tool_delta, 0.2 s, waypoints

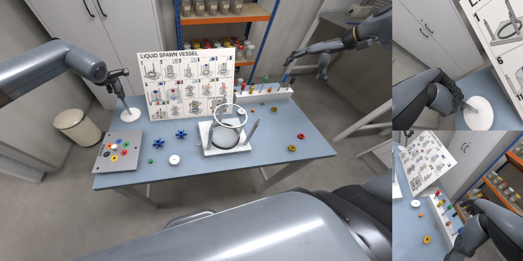R 443 314 528, -1 100 -1, -64 0 77, 96, tips 17 -31 110, 31 124 111, 6 125 112, -20 124 109. L -337 406 493, 1 100 0, 38 0 -92, 4, tips 17 -36 124, 24 -54 125, 6 -59 125, -13 -40 67. Base. Head -15 54. Camera 533, 0 81 59, 100 0 0

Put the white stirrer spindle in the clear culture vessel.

R500500500t500500500i500500500m500501500r500500500 L500501499500500500496t501486494i500506496m500506496r500500497
